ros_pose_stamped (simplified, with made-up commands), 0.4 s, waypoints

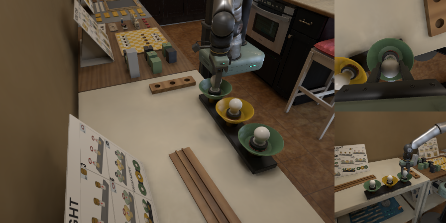R 400 -264 939, 1 0 -100, -97 25 -1, 43. Base. Camera 1055 -657 1424, -73 21 -65, 30 95 -3
pose: {position: {x: 0.4004, y: -0.2639, z: 0.9388}, orientation: {x: -0.611, y: 0.791, z: -0.001, w: 0.003}}
gripper: {position: 0.0432}
base: {forward: 0.0000, left: 0.0000, turn_left: 0.000}

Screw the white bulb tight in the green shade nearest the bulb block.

pose: {position: {x: 0.3996, y: -0.2633, z: 0.9388}, orientation: {x: -0.488, y: 0.873, z: -0.001, w: 0.003}}
gripper: {position: 0.0376}
base: {forward: -0.0006, left: 0.0000, turn_left: 0.000}
